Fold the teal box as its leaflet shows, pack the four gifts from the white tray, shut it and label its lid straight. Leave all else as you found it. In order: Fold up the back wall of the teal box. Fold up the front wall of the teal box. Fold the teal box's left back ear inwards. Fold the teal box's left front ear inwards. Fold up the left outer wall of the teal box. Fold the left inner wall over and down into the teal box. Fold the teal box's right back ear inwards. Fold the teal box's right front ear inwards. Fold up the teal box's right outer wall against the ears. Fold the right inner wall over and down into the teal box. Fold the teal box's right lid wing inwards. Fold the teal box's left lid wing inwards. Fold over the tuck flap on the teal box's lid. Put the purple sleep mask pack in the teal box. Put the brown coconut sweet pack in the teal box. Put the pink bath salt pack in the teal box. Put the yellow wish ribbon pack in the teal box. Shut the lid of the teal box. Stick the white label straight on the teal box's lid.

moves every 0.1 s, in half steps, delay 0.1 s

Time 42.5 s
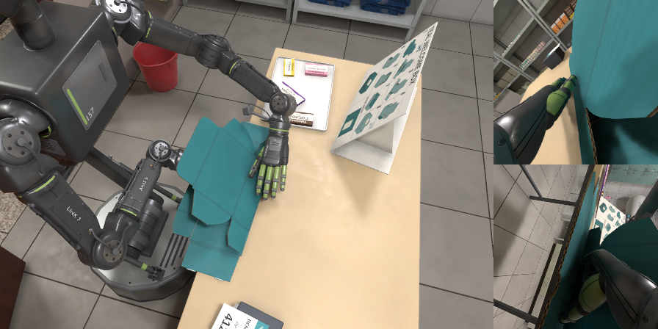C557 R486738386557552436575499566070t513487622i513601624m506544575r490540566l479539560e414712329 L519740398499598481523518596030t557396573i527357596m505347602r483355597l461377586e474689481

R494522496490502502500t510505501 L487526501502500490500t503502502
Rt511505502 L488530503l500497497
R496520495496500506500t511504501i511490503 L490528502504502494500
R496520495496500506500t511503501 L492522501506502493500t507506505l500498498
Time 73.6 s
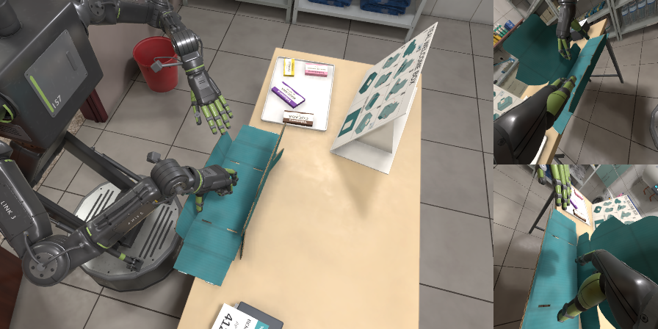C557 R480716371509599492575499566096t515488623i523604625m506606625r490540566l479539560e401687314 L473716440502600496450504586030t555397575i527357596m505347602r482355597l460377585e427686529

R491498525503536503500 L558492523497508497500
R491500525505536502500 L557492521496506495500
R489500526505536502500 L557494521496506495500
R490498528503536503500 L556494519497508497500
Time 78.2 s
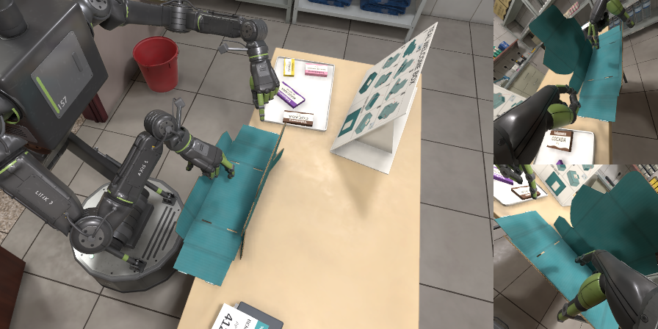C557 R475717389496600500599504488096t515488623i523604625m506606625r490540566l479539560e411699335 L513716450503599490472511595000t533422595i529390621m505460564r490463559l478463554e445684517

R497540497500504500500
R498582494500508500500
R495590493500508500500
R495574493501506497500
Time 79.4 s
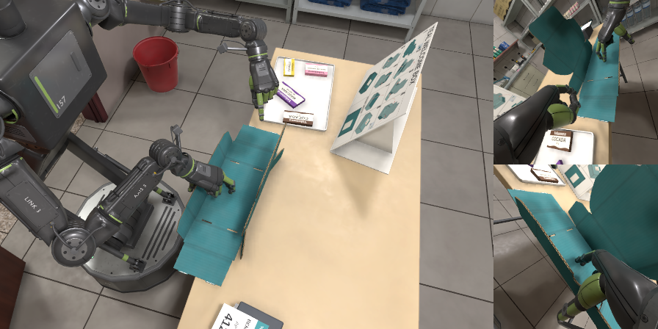C557 R475736384495600498599505510096t516487623i524606624m506606624r490540566l479539560e402701326 L513716450503599490472511595000t533422595i529390621m505460564r490463559l478463554e445684517

R493518479499466518500m501501502
R494518481499470518500
R494520485500480515500
R492520492t499501500m502500502
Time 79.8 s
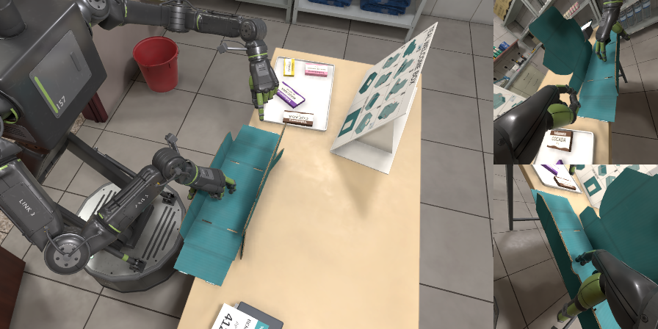C557 R475735381492600497595508530096t515487623i524606624m506607624r490540566l479539560e402697322 L513716450503599490472511595000t533422595i529390621m505460564r490463559l478463554e445684517

hold
hold
Rm501500503
Rm501499503 L501500497
R492522497497496512500 L528506484500504500500
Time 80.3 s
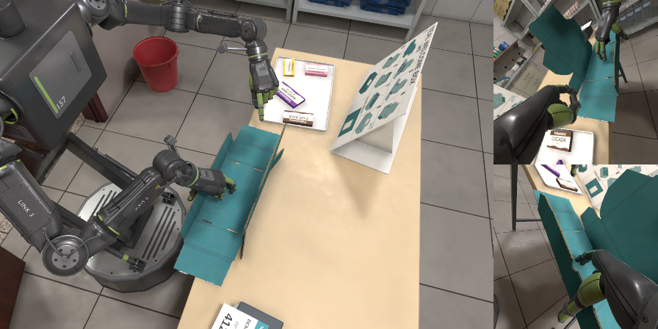C557 R475735381492600497595508531096t515488623i524606624m506607625r490540566l479539560e402697321 L513716450503599490472511595000t533422595i529390621m505460564r490463559l478463554e445685517

R493524494497490512500 L565514464503508501500
R494524492497490514500 L585520449504510500500
Rt500501500m502499501 L589522444504512500500
L580522444504512500500
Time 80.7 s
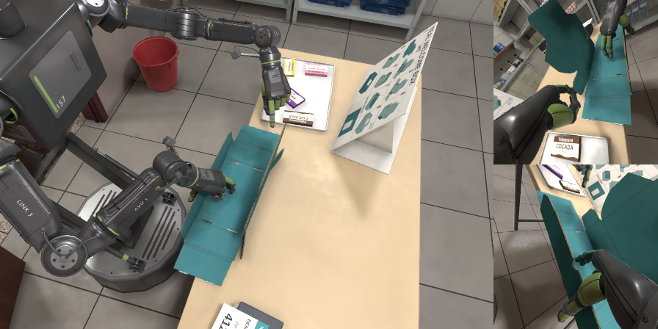C557 R475735380493600496593508535096t515488623i524606624m506607626r490540566l479539560e402696321 L526719442502600491478509597000t533422595i529390621m505460564r490463559l478463554e458683498

L570524444504510498500
L541536439
Rm501499501 L510550431501502497500
Rt500500499 L488556446501502497500
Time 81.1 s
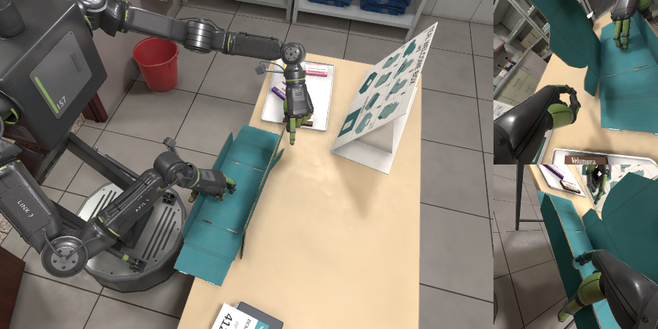C557 R475735380493600496593508535096t515488623i524606624m507607626r490540566l479539560e402696321 L538726429501600493484507598000t533422595i529390621m505460564r490463559l478463554e466679478

Rt500498499 L479552476499504498500
Rt500496498 L473538509496508502500
L472516531494512502500
Rt499498499m500498502 L470506537490518507500
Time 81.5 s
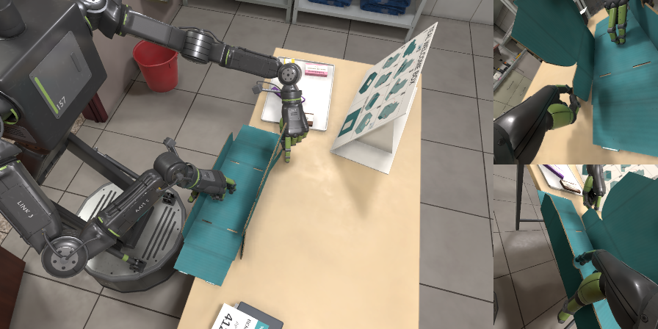C557 R475735380492600496593508535096t515486621i524606624m507607625r490540566l479539560e402696321 L533736425500600491489509599000t533422594i529390621m505460564r490463559l478463554e464684480

L467506529486522513500
L462508512481518510500
L454506500474508505500i501500500
L449504493472496497500
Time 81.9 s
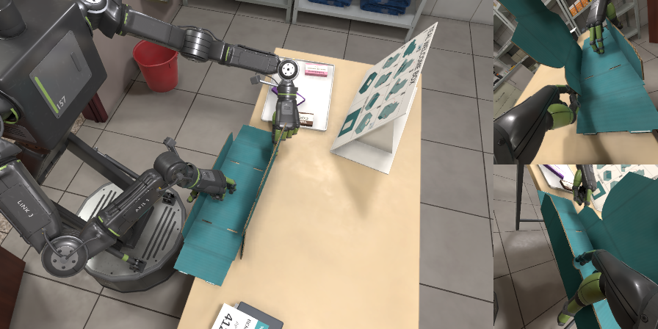C557 R475735380492600497593508535096t515484620i524606624m507607625r490540566l479539560e402696321 L525738429492597479500521598000t533422594i528390621m505460564r490463559l478463554e461687483

L450502489475482491500
L450500484478474490500e422562566
L453500481481472491500i501498499
Rm500498502 L455500471483470492500
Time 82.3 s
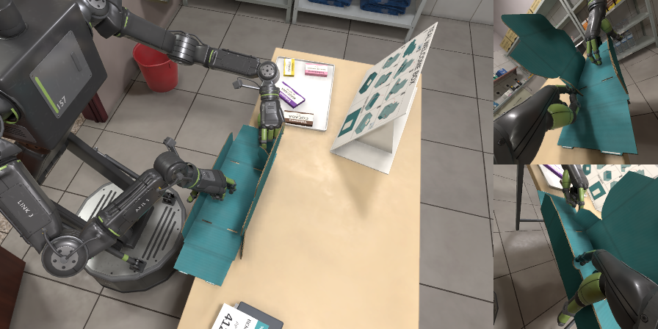C557 R475735380492600496593508535096t515484620i524606624m506607625r490540566l479539560e402696321 L515738427503593462489538592000t533422594i528391622m505460564r490463559l478463554e444701497

L456500464486468493500
L461498454489466496500i501498499
L466496445495466498500
L478496438497466499500i501498499
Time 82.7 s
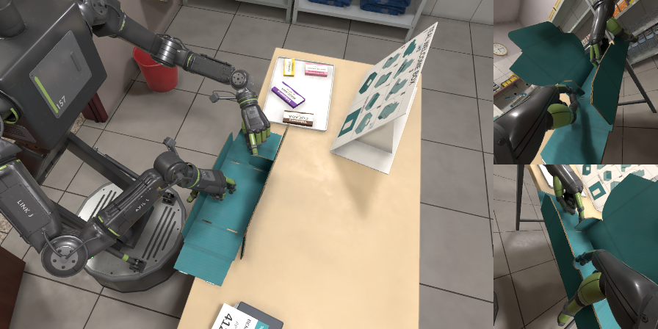C557 R475735380492600496593508535096t515484620i524606624m506607625r490540566l479539560e402696321 L507739419517589457468546583000t533422594i529391621m505460564r490463559l478463554e430708501

L491496434497466499500i501498500
L501498447497474499500
Rm501497502 L506502469500484500500
L510504483
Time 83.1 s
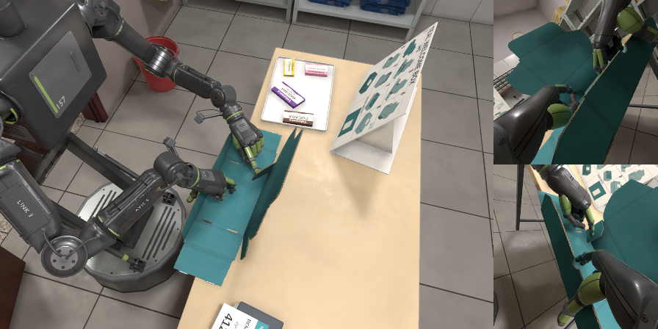C557 R475735380492600497593508535096t515484620i524606624m506607625r490540566l479539560e402696321 L506738407526588460452547574000t533422594i529390621m505460564r490463559l478463554e426714492

L512504486500496500500i500498499
L509502490500496500500
hold
Rm500496502
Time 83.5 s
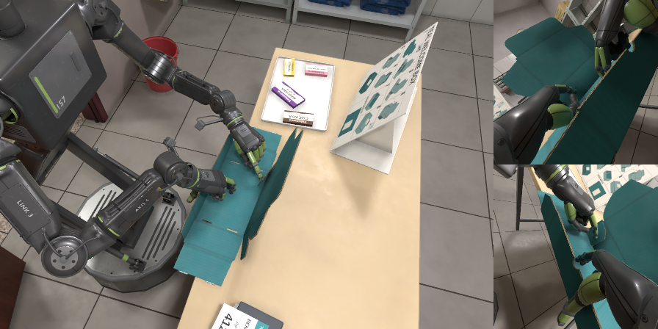C557 R475735380492600496593508535096t515484620i524606624m506607625r490540566l479539560e402696321 L507739404527588462449547572000t533422594i530389621m505460564r490463559l478463554e426714489

Li499500500
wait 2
Li500501500
L503502501
Li500501500
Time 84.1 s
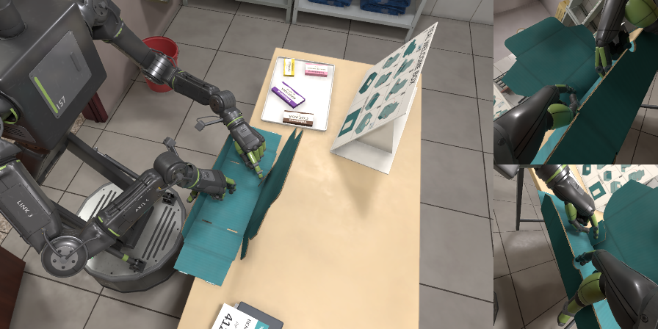C557 R475735380492600496593508535096t515484620i524606624m506607625r490540566l479539560e402696321 L508739405527588462449547572000t533422594i529389621m505460564r490463559l478463554e426714489

Rm501495502 Li499501500
L502500499
hold
Rm501495503 Li499501501
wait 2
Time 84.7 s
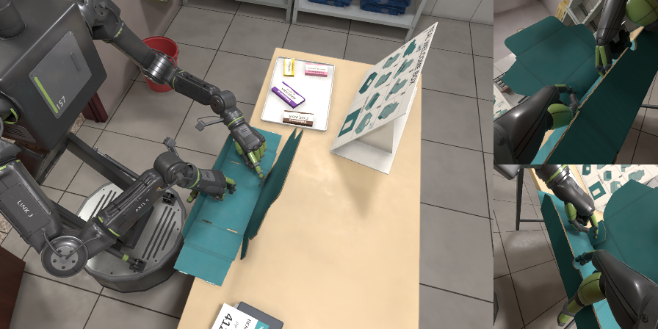C557 R475735380492600496593508535096t515484620i524606624m506607625r490540566l479539560e402696321 L508739405527588462449547572000t533422594i528391622m505460564r490463559l478463554e426714489

Li499500500
Li500499500
hold
Rm500495502
Li500499499
Li500498499
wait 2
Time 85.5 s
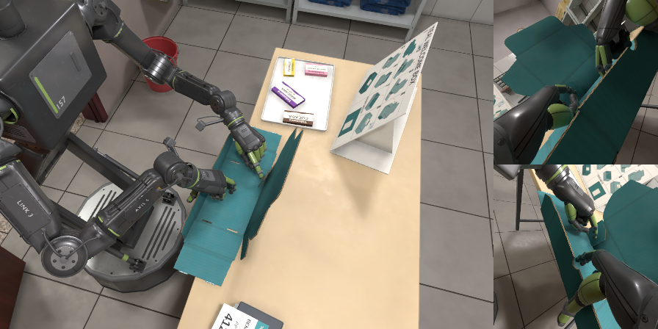C557 R475735380492600496593508535096t515484620i524606624m506607625r490540566l479539560e402696321 L508739405527588462449547572000t533422594i529390621m505460564r490463559l478463554e426714489

hold
Rm501494502
Li500500499
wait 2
L501498502i500501500
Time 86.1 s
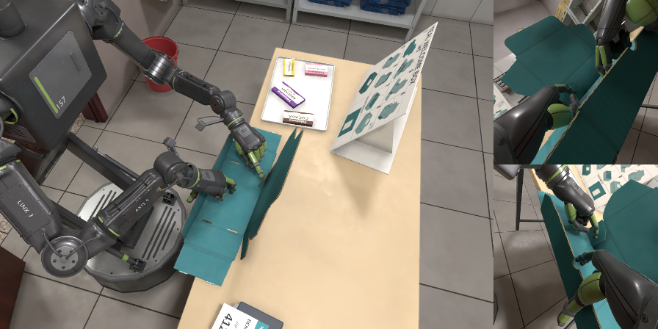C557 R475735380492600496593508535096t515484620i524606624m506607625r490540566l479539560e402696321 L508739405527588462449547572000t533422594i529390621m505460564r490463559l478463554e426714489

L493494520500506500500i500499500
Rm500494502 L487488540500514500500
L494488553497524499500
L507492556495530498500i500501501
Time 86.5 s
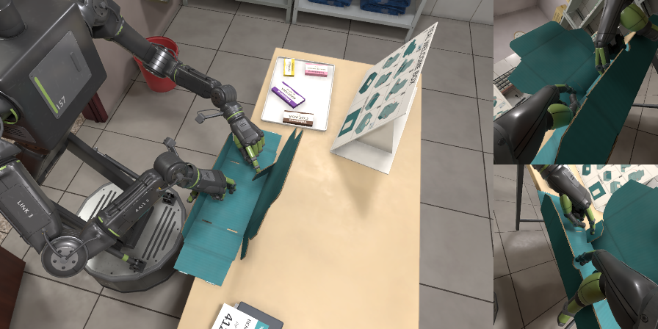C557 R475735380492600496593508535096t515484620i524606624m506607625r490540566l479539560e402696321 L506737412524588458457548576000t533422594i529389621m505460564r490463559l478463554e429710499

L524496555497532499500
L535494550498532501500
L538486549496524500500
L537480552495516498500
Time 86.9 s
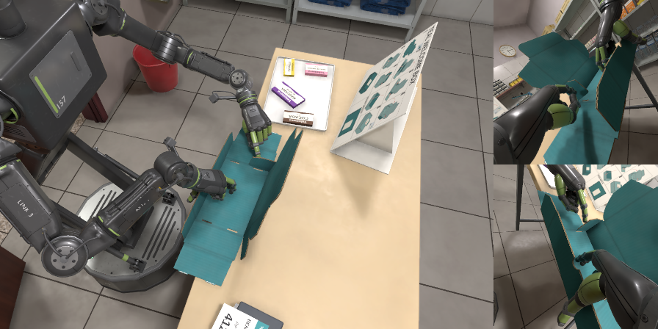C557 R475735380492600496593508535096t515484620i524606624m506606625r490540566l479539560e402696321 L512735423515586451474551582000t533422594i529390622m505460564r490463559l478463554e436704503

L532470565489502496500
L524460577484488494500
L512472554489488496500
L503488518
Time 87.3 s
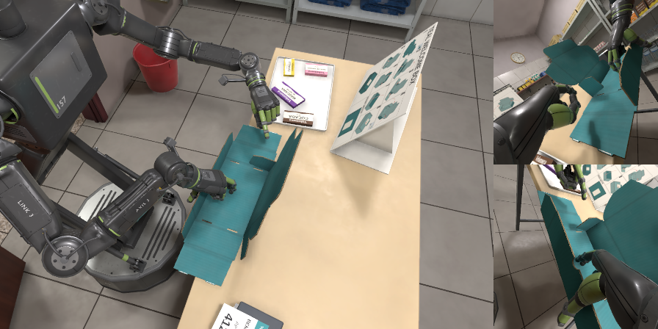C557 R475735380492600496593508535096t515484620i524606624m506606625r490540566l479539560e402696321 L518729437520581445474559577000t533422594i529390622m505460564r490463559l478463554e435702507

Rm501495503
hold
hold
hold
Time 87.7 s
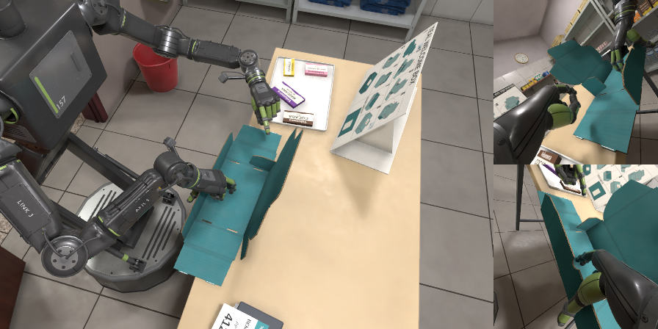C557 R475735380492600496593508535096t515484620i524606624m506606625r490540566l479539560e402696321 L518728437520581445474559577000t533422594i529390622m505460564r490463559l478463554e435702507

L499498498
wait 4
L505496496498500501500
R488524498497502512500 L536484482495500498500
R489524500497506512500 L571472468492498497500
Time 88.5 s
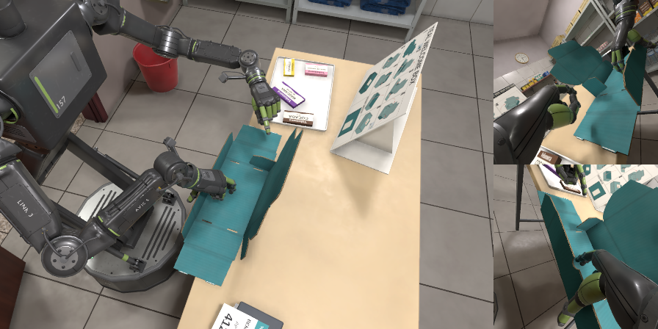C557 R475735380493600496594508535096t515484620i524606624m506607625r490540566l479539560e402696321 L521727436520580443474560576000t533422594i529390622m505460564r490463559l478463554e437702505

L587466459489498496500
L581468456489500496500
L554474449492500497500
L524482444495500498500
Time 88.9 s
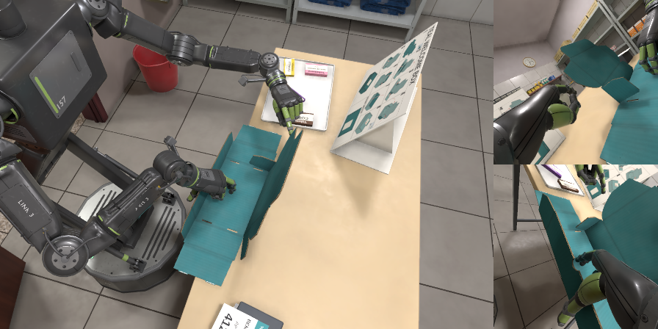C557 R475735381493600497594508533096t515484620i524606624m507606626r490540566l479539560e402697321 L537720425522575437475566571000t533422594i529390622m505460564r490463559l478463554e451697490

L491486458499508498500
L471484478500516500500
L462484499500520500500
Rm500496501 L461486510500520500500
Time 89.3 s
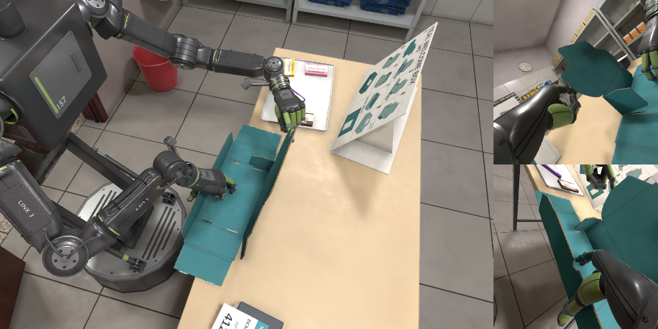C557 R475735381493600497594508533096t515484620i524606624m507606626r490540566l479539560e402697321 L532717420516574435483567572000t533422594i529391622m505460564r490463559l478463554e452696488

L465490515500514500500
L472492512500508500500
Rm500496502
L499498498
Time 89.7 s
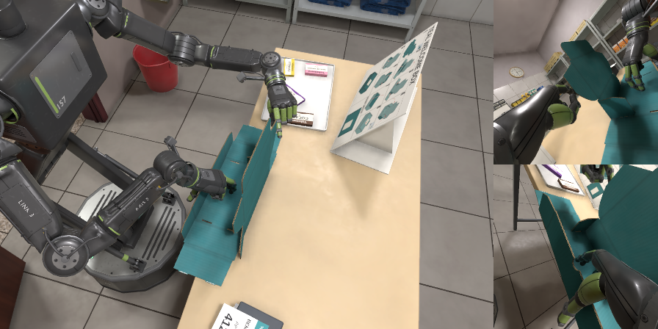C557 R475735381493600496594508533096t515484620i524606624m506606624r490540566l479539560e402697321 L527716422511574434488567573000t533422594i529391622m505460564r490463559l478463554e450697492

Rm500496503 L505500496500498500500
L507500495
L507500497500498500500
L507500497
